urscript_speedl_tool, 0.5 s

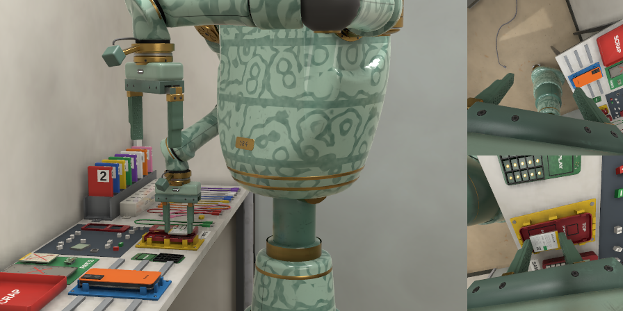R -144 460 1666, 0 100 1, -99 0 17, 49. L -130 143 1082, 0 100 0, -61 0 79, 110. Base. Camera 503, 0 16 99, 100 0 0

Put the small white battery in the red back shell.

speedl(in_tool([0.008, -0.008, -0.004, 0.01, 0.03, -0.02]), a=5) # right
rq_move(155) # right
speedl(in_tool([0.000, 0.000, 0.000, 0.00, 0.00, 0.00]), a=5) # left
rq_move(0) # left
set_base([0.000, 0.000, 0.000])
